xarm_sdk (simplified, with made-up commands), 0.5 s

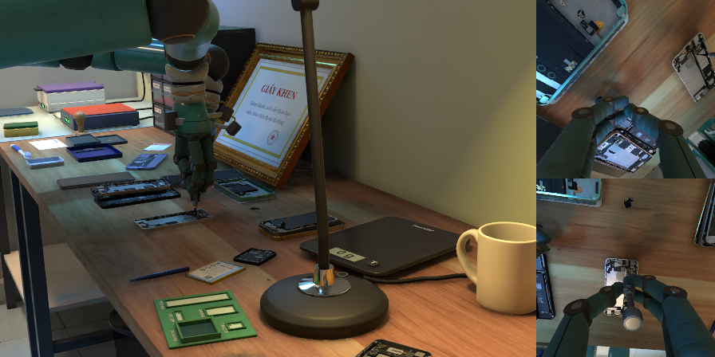R 505 -72 66, 1 0 -100, 16 -99 0, 4, tips 0 -10 145, 12 11 146, -12 12 145. L 549 66 34, -28 -12 -95, -70 -65 29, 0, tips 0 6 145, 12 -4 146, -12 -3 146. Base. Camera 71 -1256 391, 43 87 -25, 90 -45 -2
right.set_servo_cartesian([505.4, -72.2, 66.4, 179.8, -0.3, 9.0])
right.set_gripper_position(26)
right.move_thumb(0.0, -9.8, 145.1)
right.move_index(11.5, 10.8, 145.9)
right.move_middle(-11.5, 11.6, 145.3)
left.set_servo_cartesian([548.6, 65.6, 33.9, 163.2, 5.6, -48.7])
left.set_gripper_position(0)
left.move_thumb(0.0, 5.7, 145.1)
left.move_index(11.5, -3.9, 146.2)
left.move_middle(-11.5, -3.2, 146.3)
base.move(0.0, 0.0, 0.0)

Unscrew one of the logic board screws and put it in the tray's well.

right.set_servo_cartesian([505.2, -72.2, 67.8, 179.8, -0.2, 9.0])
right.set_gripper_position(0)
right.move_thumb(0.0, 4.2, 139.1)
right.move_index(11.5, 0.8, 142.0)
right.move_middle(-11.5, -1.4, 140.4)
left.set_servo_cartesian([549.0, 65.5, 33.8, 163.2, 5.6, -48.7])
left.move_thumb(0.0, 3.9, 144.4)
left.move_index(11.5, -2.4, 145.4)
left.move_middle(-11.5, -1.6, 145.9)
